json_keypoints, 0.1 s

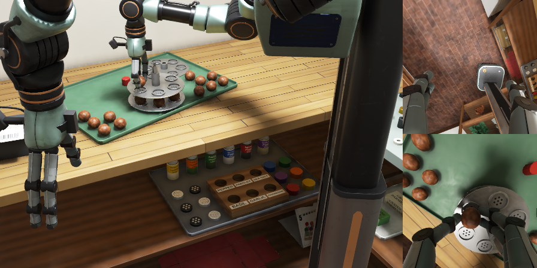R 468 -416 960, 0 0 -100, 0 -100 0, 28, tips 0 -23 145, 12 22 146, -12 22 146. L 419 366 1153, 0 0 -100, 0 -100 0, 126, tips 0 75 145, 12 -74 147, -12 -74 147. Base. Camera 143 951 1620, 8 -85 -52, -100 -9 -1
{"right": {"points": [467.7, -416.0, 1080.1, 467.6, -392.1, 960.0, 467.6, -440.4, 960.1], "thumb": [0.0, -23.0, 144.8], "index": [11.5, 22.4, 146.3], "middle": [-11.5, 22.3, 146.2]}, "left": {"points": [419.1, 366.3, 1272.6, 418.8, 293.1, 1152.7, 418.8, 439.2, 1152.5], "thumb": [0.0, 75.1, 145.4], "index": [11.5, -74.1, 146.5], "middle": [-11.5, -74.1, 146.5]}, "base": [0.0, 0.0, 0.000]}

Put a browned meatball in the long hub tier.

{"right": {"points": [467.7, -416.2, 1077.7, 467.6, -399.7, 957.7, 467.6, -433.4, 957.7], "thumb": [0.0, -16.4, 142.9], "index": [11.5, 16.8, 145.0], "middle": [-11.5, 16.8, 145.1]}, "left": {"points": [418.8, 366.3, 1272.7, 418.7, 293.1, 1152.7, 418.8, 439.2, 1152.6]}}
